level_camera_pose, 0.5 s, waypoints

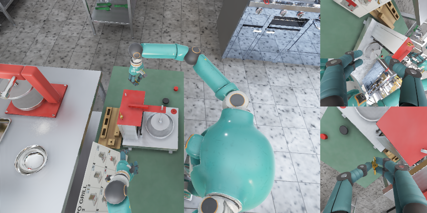R -91 864 639, -3 100 -4, -71 -5 -70, 4, tips 0 -12 144, 12 10 146, -12 9 146. L -92 839 182, 8 77 63, -41 -55 72, 51, tips 0 34 146, 12 -33 147, -12 -33 147. Base. Camera 1174, 5 88 48, 100 -5 0
R477716410497600496429495430004t500500500i500500500m500500500 L477710296508577563459445572051t500500500i500500500m500500500 B500500500

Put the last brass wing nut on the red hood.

R464706389499600495471495404000t500521489i500483492m500485493 L477710296508577563459445572050i500499500
